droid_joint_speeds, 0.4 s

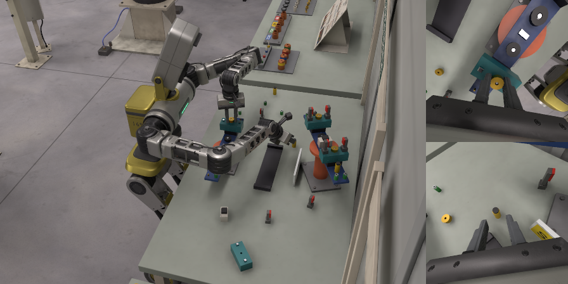R joints 91 13 -96 84 -101 41 17, 531 120 922, 35 60 -71, 87 -50 1, 36. L joints 100 35 -75 129 -70 101 -150, 283 94 1003, 0 0 -100, -92 -38 0, 23. Torso joints 347. Base. Camera 743 -1414 2206, -26 72 -64, 95 30 -5

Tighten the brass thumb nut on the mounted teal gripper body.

[0.00, 0.00, 0.00, 0.00, 0.00, 0.00, 0.00, 0.68, 0.12, 0.03, -0.13, 0.00, 0.04, -0.10, 1.23, 0.65, 0.000, 0.000, 0.000, 0.000]
